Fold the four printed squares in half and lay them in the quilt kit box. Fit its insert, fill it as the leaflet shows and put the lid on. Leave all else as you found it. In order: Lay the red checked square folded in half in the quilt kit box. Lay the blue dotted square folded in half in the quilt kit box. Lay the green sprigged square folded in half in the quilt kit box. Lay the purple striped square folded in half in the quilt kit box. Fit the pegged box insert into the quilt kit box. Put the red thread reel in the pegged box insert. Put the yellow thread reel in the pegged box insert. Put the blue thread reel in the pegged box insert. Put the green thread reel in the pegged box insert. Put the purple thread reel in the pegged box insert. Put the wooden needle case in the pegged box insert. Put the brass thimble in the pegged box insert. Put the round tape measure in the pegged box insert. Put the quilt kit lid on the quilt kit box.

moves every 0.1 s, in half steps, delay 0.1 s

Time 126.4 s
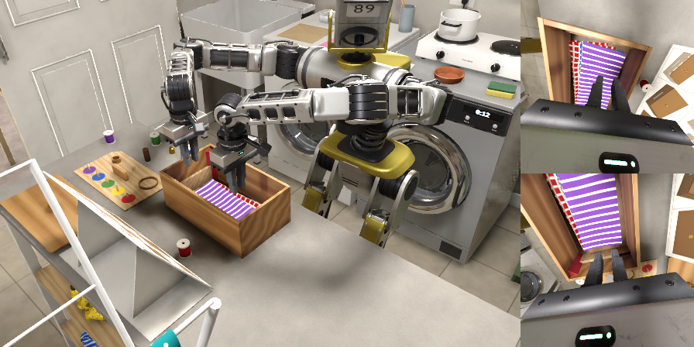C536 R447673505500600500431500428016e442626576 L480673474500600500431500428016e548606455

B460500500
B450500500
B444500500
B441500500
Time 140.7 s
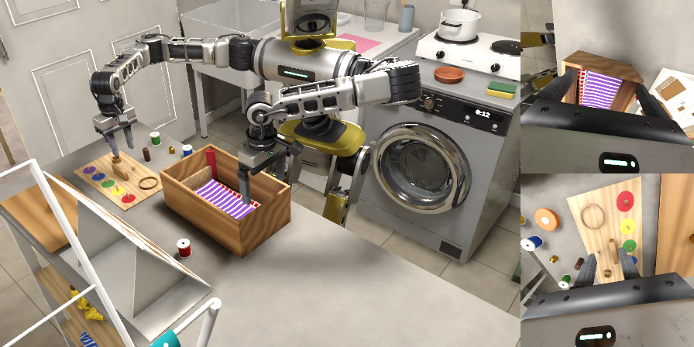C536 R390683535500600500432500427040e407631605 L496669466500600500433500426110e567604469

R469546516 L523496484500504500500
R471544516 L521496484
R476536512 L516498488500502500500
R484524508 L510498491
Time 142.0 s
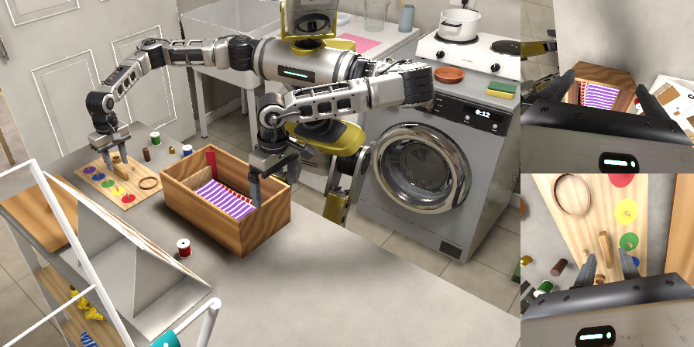C536 R382699539500600500432500427040e407636607 L502667462500600500431500427110e574605468

R500534500
R500528500
R500522500
R500512500 L502500500
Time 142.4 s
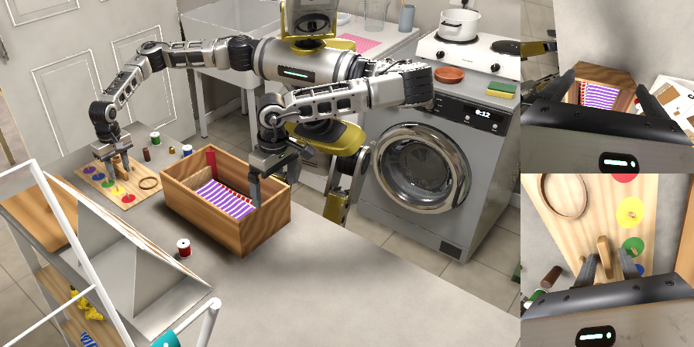C536 R382706540500600500432500427040e407638606 L502667462500600500431500427110e574605468

hold
hold
hold
R500500500500500500460 L500500500500500500460
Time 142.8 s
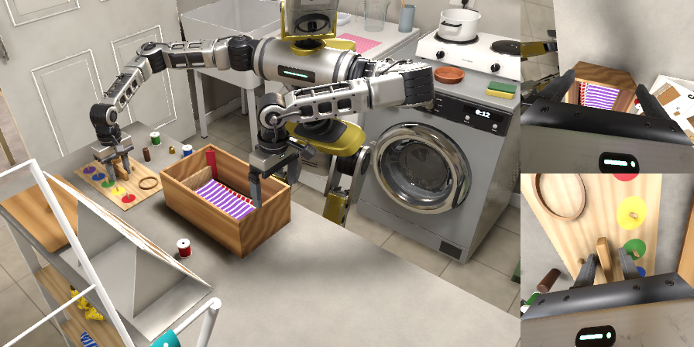C536 R382708540500600500432500427040e407638606 L502668462500600500431500427110e574605468

L500500500500500500460
L500500500500500500460
L500500500500500500460
L500500500500500500460
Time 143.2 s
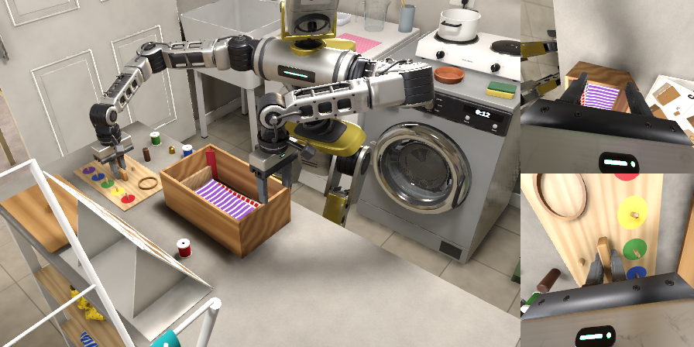C536 R382708540500600500432500427014e407638606 L502667462500600500431500427052e574605468

L500500500500500500463
hold
hold
hold
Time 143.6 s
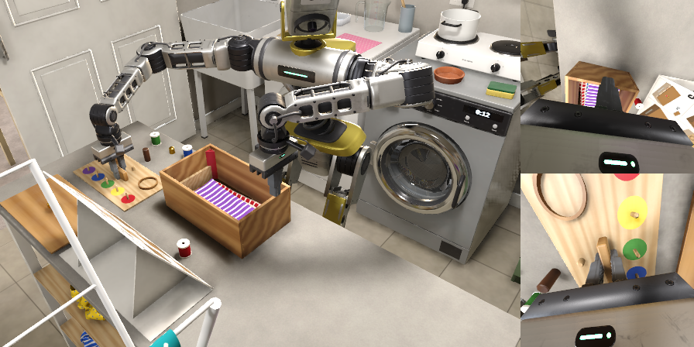C536 R382708540500600500432500427014e407638606 L502668462500600500431500427000e574605468

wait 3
R500486500
R500472500e499484502
R500460500 L500500500
R502454500
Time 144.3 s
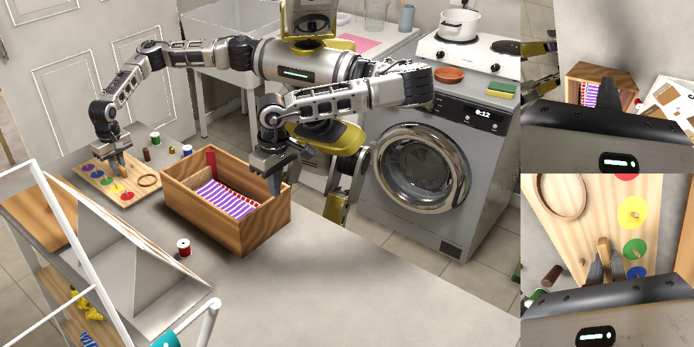C536 R382704540500600500432500427014e407637606 L502668462500600500431500427000e574605468

R502452500
R500454500
R500456498
R502456500
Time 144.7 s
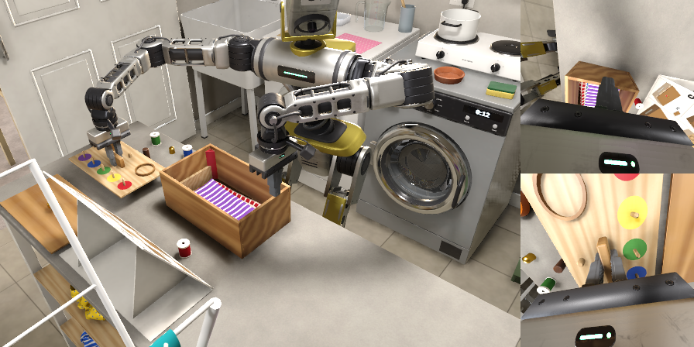C536 R382694540500600500432500427014e407634607 L502668462500600500431500427000e574605468

R506448499
R510442498
R513438495
R517440494
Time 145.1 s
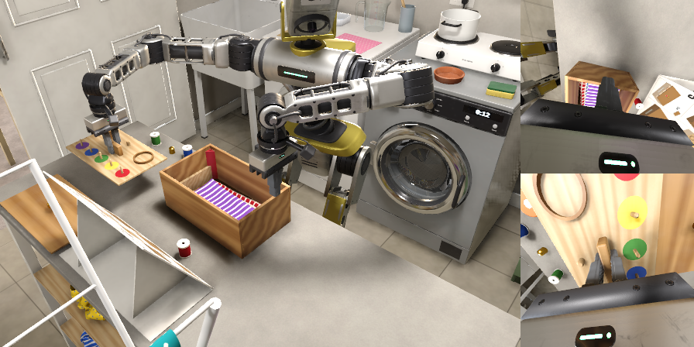C536 R383682539500600500432500427014e407632607 L502668462500600500431500427000e574605468

R526450489
R537462482
R551480473
R562492466e499490478
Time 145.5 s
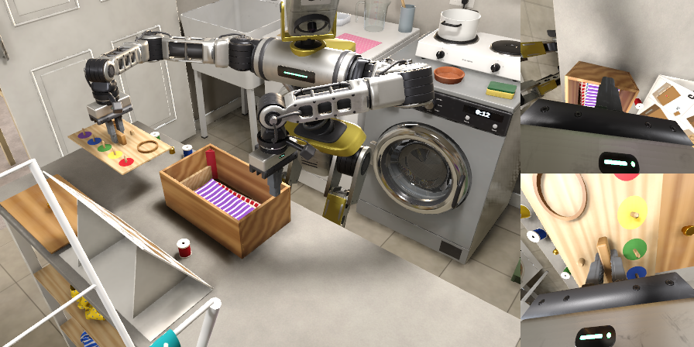C536 R390673536500600500432500427014e407630606 L502668462500600500431500427000e574605468

R565500465e498490476 Le499494502
R565498465
R566500467
R565500465
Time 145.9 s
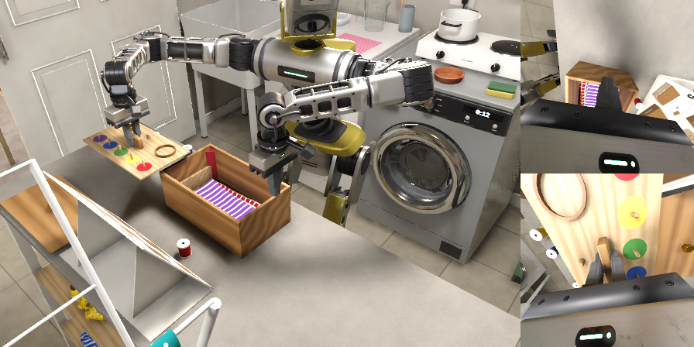C536 R405672528500600500432500427014e407628601 L502667462500600500431500427000e574604469

R565498463
R565498465
R563498465500502500500
R563500465e505488453
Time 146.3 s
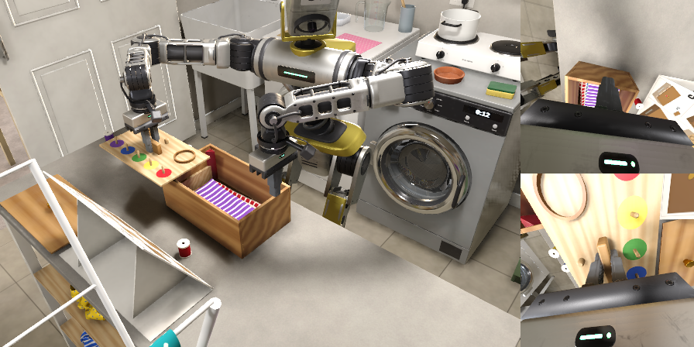C536 R419673521500600500432500427014e407628592 L502668462500600500431500427000e574604469

R565500465e507486453
R565498465
R565498465
R565498465
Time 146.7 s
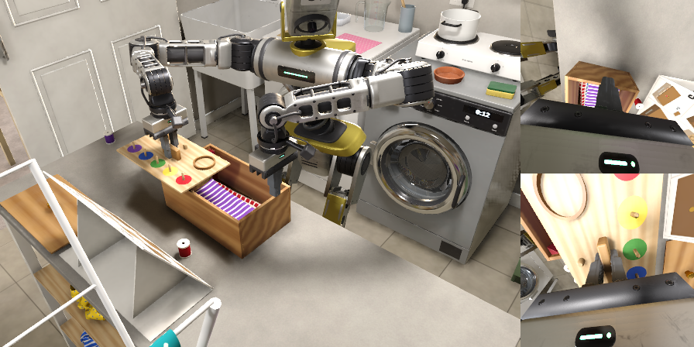C536 R434673513500600500431500427014e408625581 L502668462500600500431500427000e574604469

R565498465
R565498465
R563498465e523488445
R563500465
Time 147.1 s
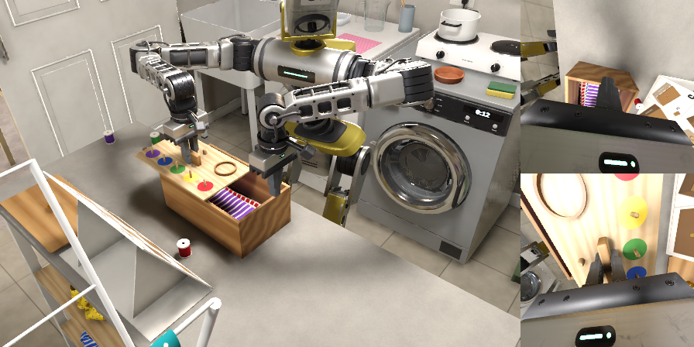C536 R449673505500600500431500427014e412625569 L502668462500600500431500427000e574604469

R565498465
R563498465
R554502470
R544504477
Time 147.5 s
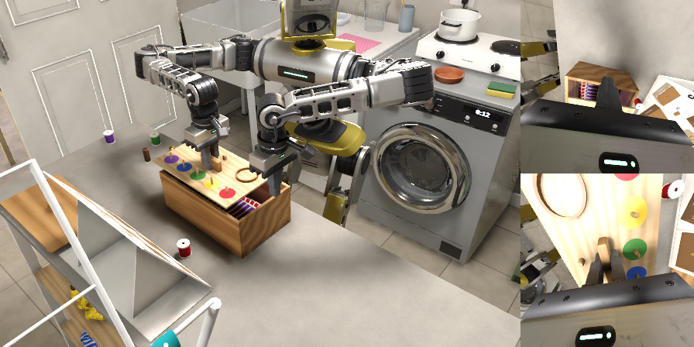C536 R463673498500600500431500427014e418623556 L502668462500600500431500427000e574604469

R528508487
R515512492
R505514497
R502514500
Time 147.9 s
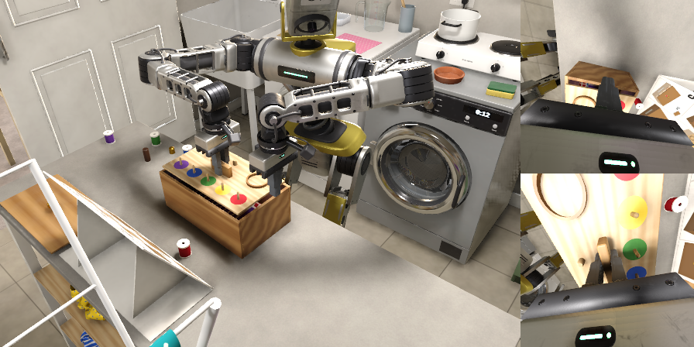C536 R468675495500600500431500427014e422624550 L502668462500600500431500427000e574604469

hold
R500502500
hold
hold
R500500500500502500500
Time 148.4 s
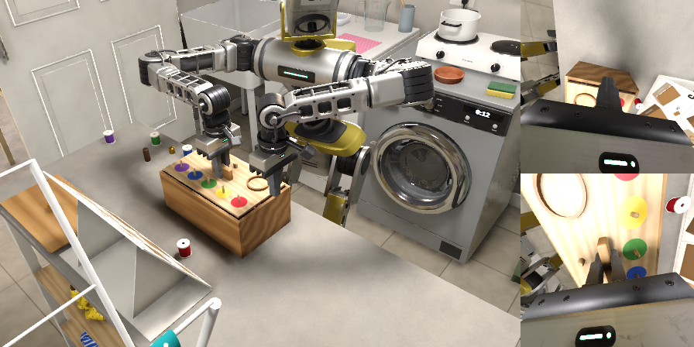C536 R468677495500600500431500427014e422625550 L502668462500600500431500427000e574604469

R502502500
R502504500
R500504500
R500504500
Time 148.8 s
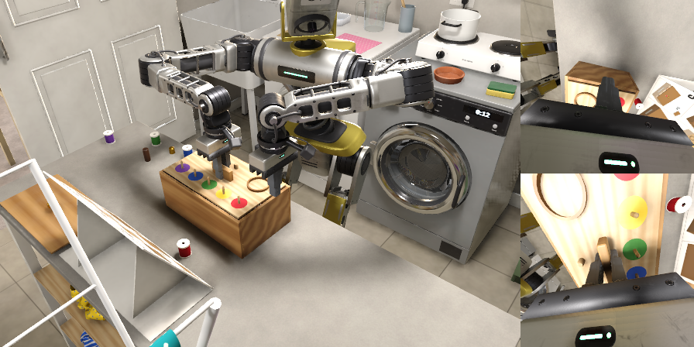C536 R468678495500600500431500428014e422625550 L502668462500600500431500427000e574604469

R500504500
R500504500
hold
R500500500
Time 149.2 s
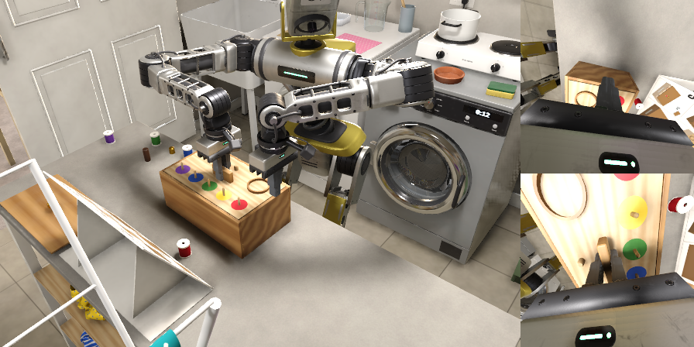C536 R468679495500600500431500428014e422626550 L502668462500600500431500427000e574604469

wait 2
R500508500
R500518500e500502500
R498522500
R500518500
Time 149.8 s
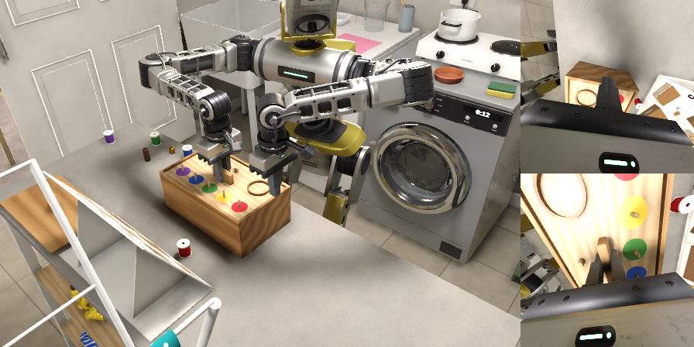C536 R468681495500600500431500428014e422627550 L502668462500600500431500427000e574604469

R500520502
R500520502
R500520500
R500520500
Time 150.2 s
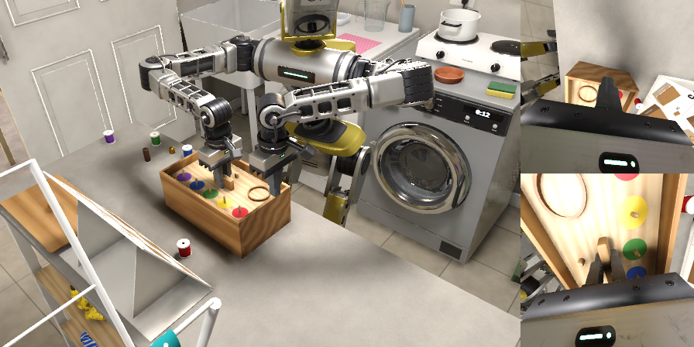C536 R468686495500600500431500428014e422629550 L502668462500600500431500427000e574604469

R500522500
R500520500
R500514500
R500510500
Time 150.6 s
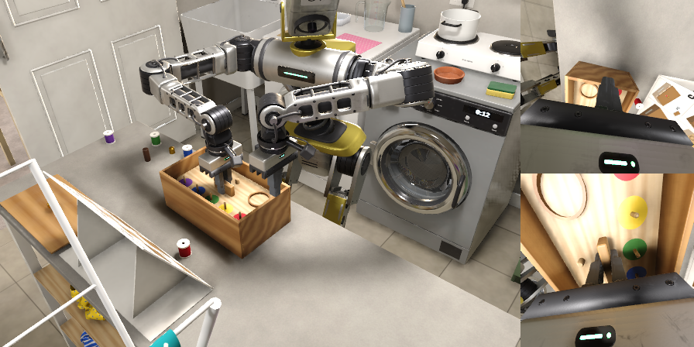C536 R468691495500600500431500428014e422631550 L502668462500600500431500427000e574604469

R500508500
R500506500
R500504500
hold
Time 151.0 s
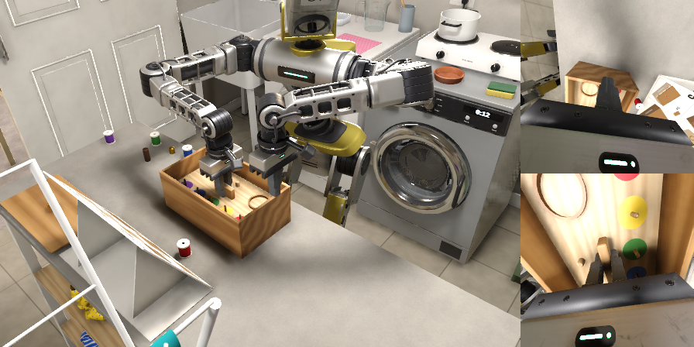C536 R468693495500600500431500428014e422633550 L502668462500600500431500427000e574604469

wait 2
R500500500
hold
R500502500
R500502500
hold
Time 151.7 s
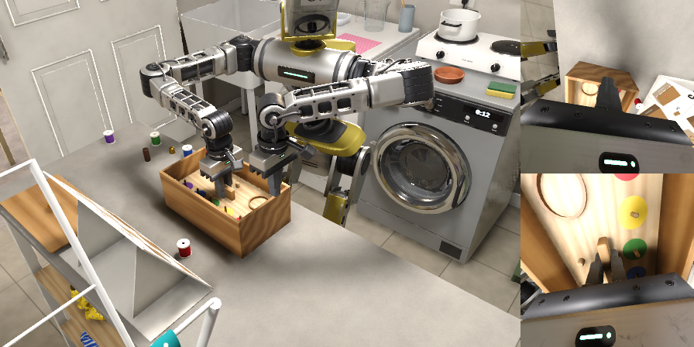C536 R468694495500600500431500428014e422633550 L502668462500600500431500427000e574604469

hold
R500504500
R500506500
R500510500
hold
R500512500
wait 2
R500506500
R500500500
hold
R500498500
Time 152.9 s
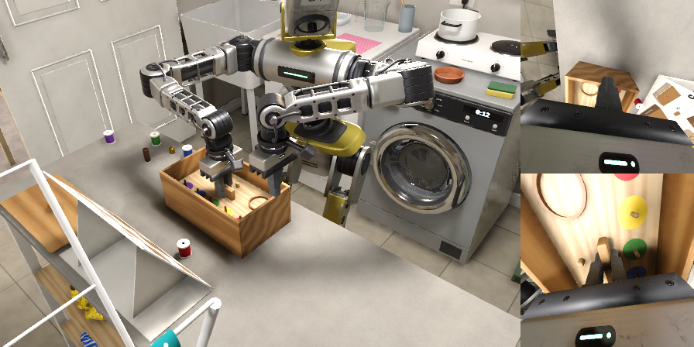C536 R468694495500600500431500428014e422633550 L502668462500600500431500427000e574604469

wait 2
R500498500500500500534
R500496500
R500488500 L503500497
R500478500 L507498494
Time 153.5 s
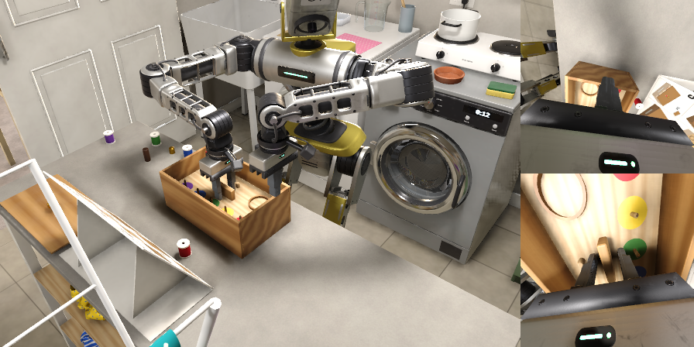C536 R468693495500600500431500428048e422633550 L502667462500600500431500427000e574604469

R500460500 L514496488
R500444500e499466504 L518492483
R500432500e501460504 L522490480
R497430497e504464501 L521492478
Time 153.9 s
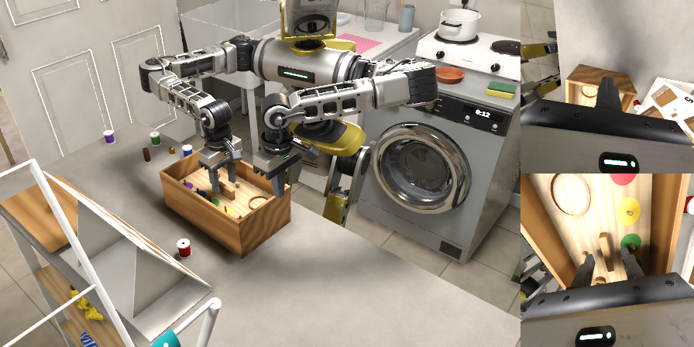C536 R468685495500600500431500428048e422628550 L505667459500600500431500427000e576604468

R486448479 L518494481
R475470459 L515494484
R464488441 L513494486
R456496433 L512494489
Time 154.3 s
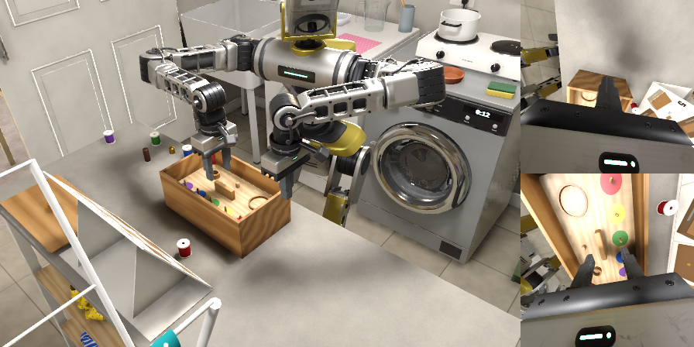C536 R465673490500600500431500428048e424623549 L509665455500600500431500427000e580605468

R455502429 L510494489
R455502427 L510496491
R455500427e542498463 L510496491
R455500429e550498461 L510496489
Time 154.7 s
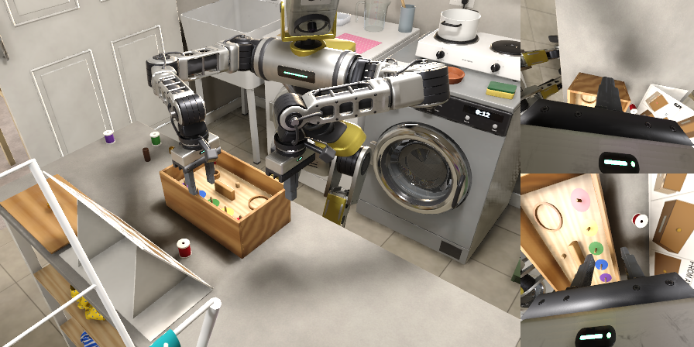C536 R456672474500600501431501428048e430624541 L512664453500600500431500427000e582605468

R459502436e557502455 L510496489
R465506443 L508496492
R472518455 L507496494
R483542475
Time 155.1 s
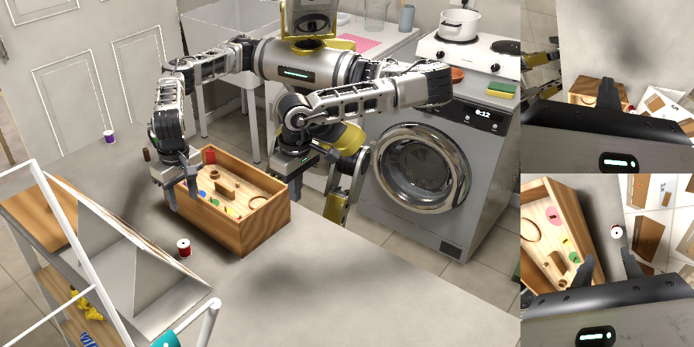C536 R447673460501600501431501428048e443624532 L514663451500600500431500427000e584605469

R493560489
R495566495
R497566497
R497564497
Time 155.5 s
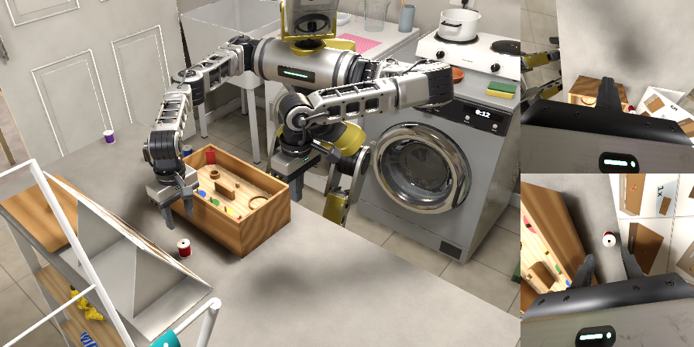C536 R445684457500600500431500428048e447631529 L514662450500600500431500427000e584605469

R499556496
R500542498
R500524500
hold
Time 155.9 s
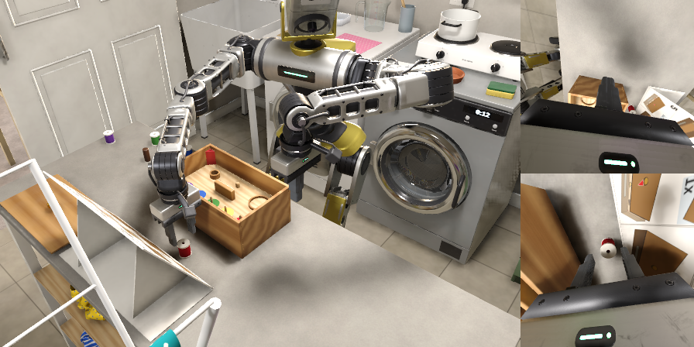C536 R444696456500600500431500428048e449638528 L514663450500600500431500427000e584605469

hold
R498500500
hold
hold
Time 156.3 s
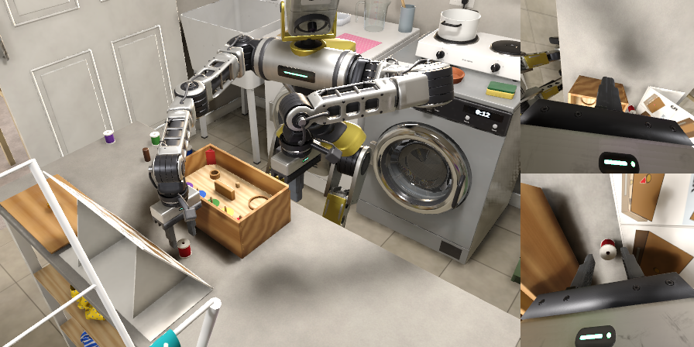C536 R444698456500600500431500428048e449638528 L514663450500600500431500427000e584605469

R502510500500498500493
R500522500
R500528498
R500528498
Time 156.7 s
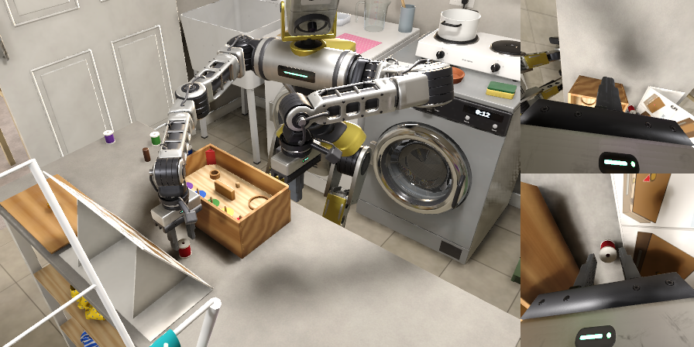C536 R444701456500600500431500427041e449639528 L514663450500600500431500427000e584605469

R502528500
R500528500
R498526500
R500522500
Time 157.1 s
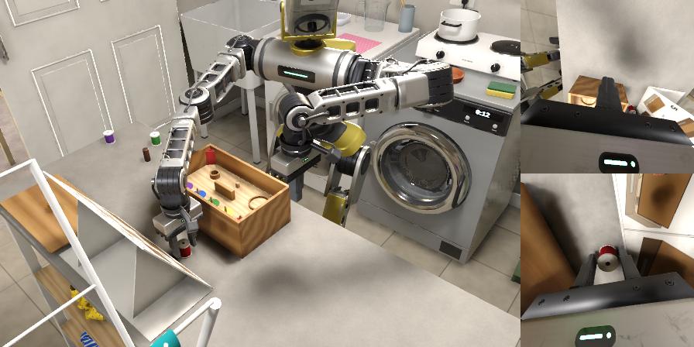C536 R444707456500600500431500427041e451643527 L514663450500600500431500427000e584605469

hold
hold
R500500498
hold
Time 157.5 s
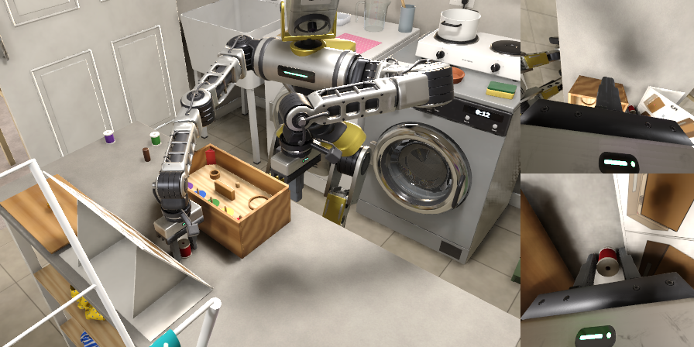C536 R444709456500600500431500427041e452644527 L514663450500600500431500427000e584605469

hold
R500500500500500500494
hold
R500500500500500500494
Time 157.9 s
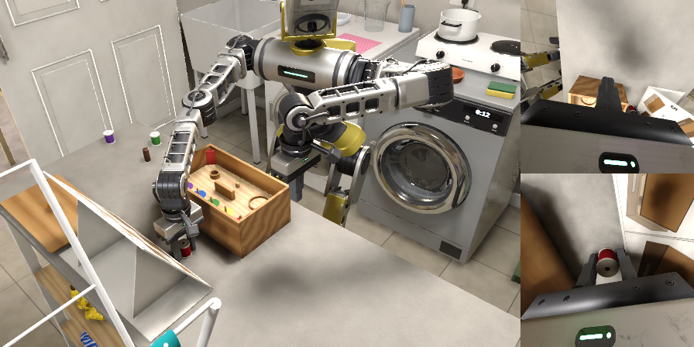C536 R444709456500600500431500427035e453644527 L514663450500600500431500427000e584605469

hold
R500500502500500500494
hold
hold
